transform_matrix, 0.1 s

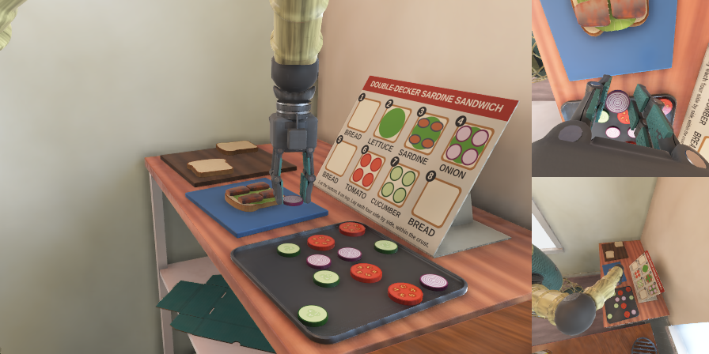R 651 -297 83, -1 0 -100, 81 -58 -1, 40. Base. Camera 40 -897 394, 64 70 -32, 74 -67 0
matrix: 0.580 0.815 -0.007 0.651 0.815 -0.580 0.000 -0.297 -0.004 -0.005 -1.000 0.083; gripper: 0.040
base: 0.000 0.000 0.000

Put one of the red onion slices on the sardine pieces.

matrix: 0.580 0.814 -0.003 0.672 0.814 -0.580 0.007 -0.248 0.004 -0.006 -1.000 0.083; gripper: 0.039
